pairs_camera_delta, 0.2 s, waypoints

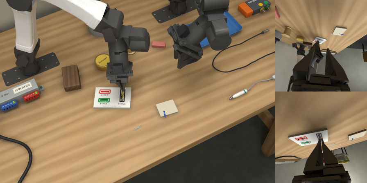R -47 -15 1229, 6 90 44, 100 -3 -7, 4. L 128 -93 1161, -63 56 54, 20 79 -58, 37. Camera 1033, -5 -57 -82

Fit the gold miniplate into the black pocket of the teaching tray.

R: position x=-1 y=+4 z=+7 rotation rx=+0.1 ry=-0.3 rz=+0.4 grip=-3 | L: position x=+0 y=+0 z=+0
